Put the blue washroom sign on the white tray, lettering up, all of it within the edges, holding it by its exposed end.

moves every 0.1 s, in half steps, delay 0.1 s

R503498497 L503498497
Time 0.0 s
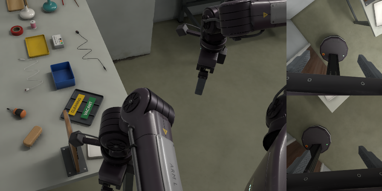C550 R554683426500600500528500596110e631610421 L496686342500600500528500596110e518612270

R503504497 L503504497
R502518496e494516503 L502518496e498520504
R502534496e494534500 L500534497e500536503
R500544497e494544503 L500546497e497546503
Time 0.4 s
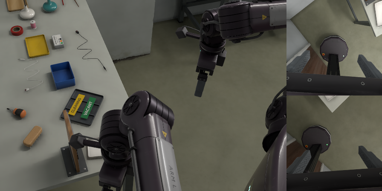C550 R554687425500600500528500596110e631612422 L496689342500600500528500596110e518614270

R501546499e496544504 L503548497e496546501
R503544497e497542503 L503546497e497544503
R503538497e496540501 L503540497e500542503
R503532497e496536498 L503532497e503540503
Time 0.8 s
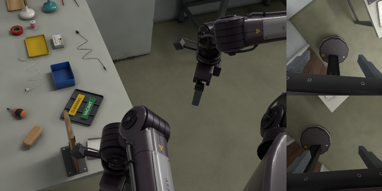C550 R554697426500600500528500596110e631622422 L496700342500600500528500596110e518624270

R502520496e496528493 L502520496e504530504
R502506496 L502506496
hold
hold
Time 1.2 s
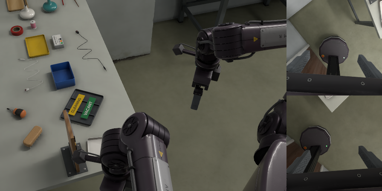C550 R554701426500600500528500596110e631628421 L496703342500600500528500596110e519630270

hold
hold
R483510500496504507500
R463522502490508513493
